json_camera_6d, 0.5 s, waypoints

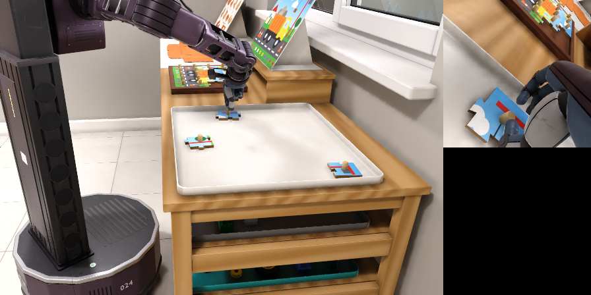R 21 -115 1154, -2 90 43, -14 -43 89, 11, tips 14 22 90, 15 57 91, 5 36 62, -8 34 55, -18 33 50. Base. Camera 1161, 2 -90 -43
{"arm": {"position": [0.021, -0.115, 1.154], "rotation": [-0.990, 0.041, -0.137, -0.141, -0.427, 0.893], "gripper": 0.011, "thumb": [0.014, 0.022, 0.090], "index": [0.015, 0.057, 0.091], "middle": [0.005, 0.036, 0.062], "ring": [-0.008, 0.034, 0.055], "little": [-0.018, 0.033, 0.050]}, "base": [0.000, 0.000, 0.000]}

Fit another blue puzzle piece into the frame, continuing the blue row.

{"arm": {"position": [0.022, -0.101, 1.161], "rotation": [-0.990, 0.042, -0.136, -0.141, -0.427, 0.893], "gripper": 0.002, "thumb": [0.014, 0.027, 0.091], "index": [0.016, 0.048, 0.092], "middle": [0.004, 0.036, 0.062], "ring": [-0.008, 0.034, 0.055], "little": [-0.018, 0.034, 0.050]}, "base": [0.000, 0.000, 0.000]}
